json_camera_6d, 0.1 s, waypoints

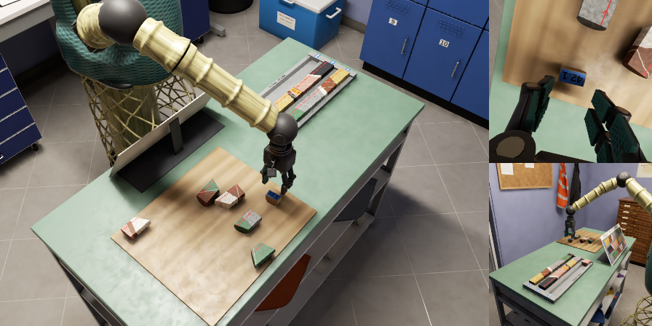R 101 55 1411, 0 63 77, -79 -47 39, 56. Base. Camera 1210, 0 -64 -77
{"arm": {"position": [0.101, 0.055, 1.411], "rotation": [-0.610, 0.616, -0.499, -0.792, -0.471, 0.388], "gripper": 0.056}, "base": [0.000, 0.000, 0.000]}

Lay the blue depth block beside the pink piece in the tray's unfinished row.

{"arm": {"position": [0.099, 0.061, 1.408], "rotation": [-0.603, 0.615, -0.508, -0.797, -0.462, 0.388], "gripper": 0.056}, "base": [0.000, 0.000, 0.001]}
